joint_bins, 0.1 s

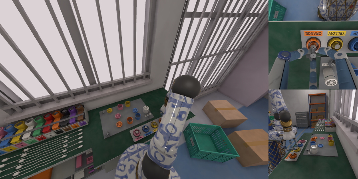R joints 56 33 8 113 -7 35 -104, 336 -325 843, 0 0 -100, 50 86 0, 35, tips 0 -25 146, 21 12 146, -23 13 146. Torso joints 513. Base. Camera 18 116 1548, 70 -32 -63, -42 -91 0

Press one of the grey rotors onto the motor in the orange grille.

128 131 127 128 127 124 129 35 128 128 128 128 128 128 128 128 128 128 128 128 128
